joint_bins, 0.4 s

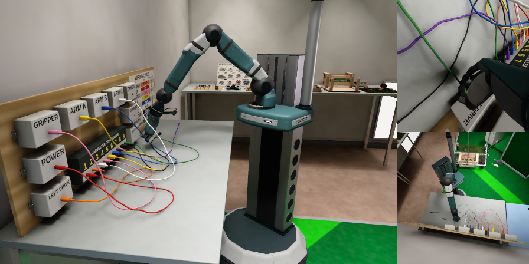R joints 36 40 105 6 -88, 512 -365 49, -5 -70 -71, 72 46 -51, 0, tips 18 36 107, 20 54 108, 7 45 63. Torso joints 635. Base. Camera 1203 758 491, -65 -69 -31, -73 69 -1

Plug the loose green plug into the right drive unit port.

129 135 109 148 123 0 128 128 128 128 128 128 128 128 128 128 128 128 128
